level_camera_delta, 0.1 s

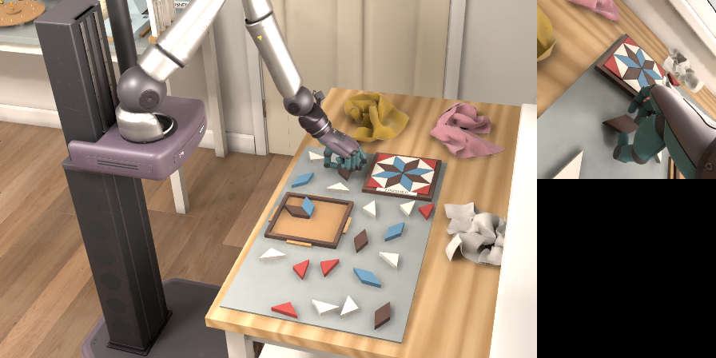R 127 1110 1602, 0 100 0, 96 0 -29, 22, tips 16 21 106, 17 72 108, 6 43 74, -10 40 66, -21 39 59. Base. Camera 1123, -4 57 82, 100 7 0

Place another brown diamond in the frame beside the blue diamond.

R500506500501500500501t500500500i500500500m500500500r500499500l500500500 B500500500
